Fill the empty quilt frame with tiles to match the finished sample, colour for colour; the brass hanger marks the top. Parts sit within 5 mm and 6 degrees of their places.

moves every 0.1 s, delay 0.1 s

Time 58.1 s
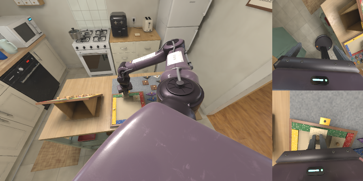C553 R472662364493598516593500537013e542558352 L371569247500600500555500584110e412495182 E443552

R480511484
R491515492
R498511497
hold
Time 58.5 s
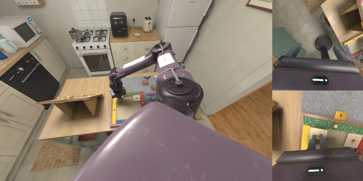C553 R462667357494598516593500537013e532562354 L372569247500600500555500584110e413495182 E443552

hold
hold
R501500499
R501502499
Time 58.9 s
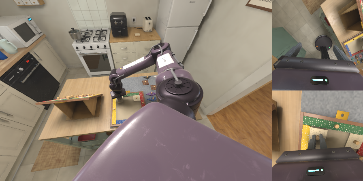C553 R462668356493598516593500537013e531562354 L371569247500600500555500584110e412495182 E443552

R501505499
R500506499
R498504500
R497502501
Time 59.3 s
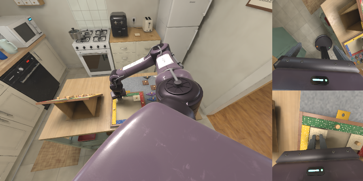C553 R462671357493598516593500537013e530563354 L371569247500600500555500584110e412495182 E443552

R498501500
R500501499500500500519
R500500499
hold
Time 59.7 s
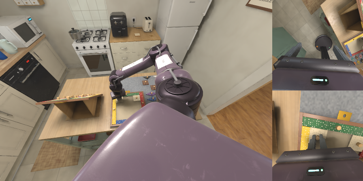C553 R461672357494599516593500537013e529564354 L371569247500600500555500584110e412495182 E443552

hold
hold
hold
hold
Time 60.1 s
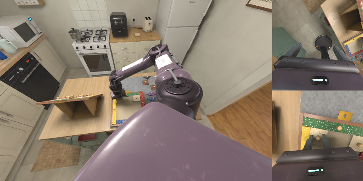C553 R461672357494599516593500537032e529564354 L371569247500600500555500584110e412495182 E443552

hold
hold
hold
R501500499
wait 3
R501488499500499500500
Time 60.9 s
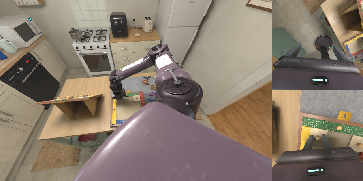C553 R461672357494599516593500537032e529564354 L371569247500600500555500584110e412495182 E443552

R503478501500498500500
R514480511500497500500
R529487523500496500500
R541492534500495500500
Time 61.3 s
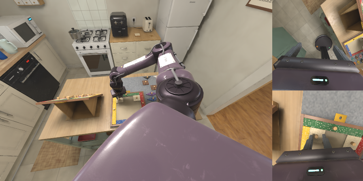C553 R464666360493599516592500540032e535561354 L372569247500600500555500584110e413495182 E443552

R547493540500495500500
R549495541500495500500
R549497541500495500500
R548499541500495500500
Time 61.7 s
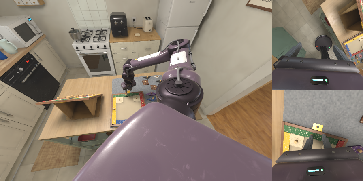C553 R483663376492599515589500546032e551556350 L371569247500600500555500584110e412495182 E443552

R548501541501495500500
R548503541501495500500
R548505540500495500500
R542506535500495500500
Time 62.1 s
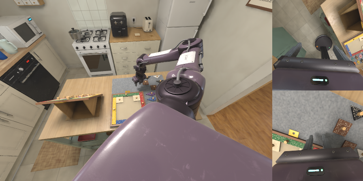C553 R505664395491599514585500553032e560554346 L371569247500600500555500584110e412495182 E443552

R535507529501495500500
R526506521501497500500
R517504513500498500500
R508502505
